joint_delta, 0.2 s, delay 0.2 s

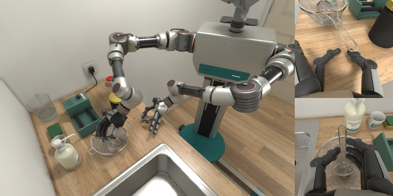R joints 101 54 -109 96 -137 66 -8, 710 -414 118, 70 -35 -62, -43 -90 3, 12, tips 0 -17 145, 23 14 146, 0 13 146, -23 11 146. L joints 88 -20 -109 86 -159 58 5, 478 -322 40, 64 -61 -47, -69 -72 0, 15, tips 0 17 145, 23 -102 129, 0 -15 147, -23 -103 129. Torso joints 726. Base. Camera 996 -1 769, -63 -36 -68, -45 89 -5

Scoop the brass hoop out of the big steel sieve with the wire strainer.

R495490494538427545556488t500522490i500489496m500487495r500486493 L500500500500500500500499t500500500i500500500m500500500r500500500 B500500500
